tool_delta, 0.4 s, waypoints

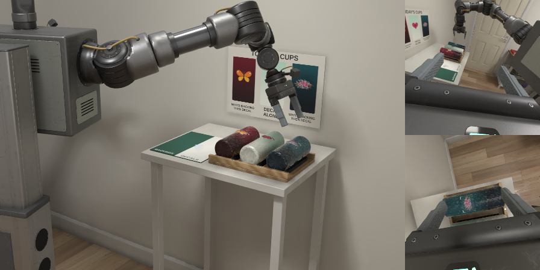R 297 469 1615, 39 88 -27, -57 0 -82, 110. L -455 297 1879, 88 7 -47, -47 -2 -88, 110. Base. Camera 640, 0 31 95, 100 -1 0

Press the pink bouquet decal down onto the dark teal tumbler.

done
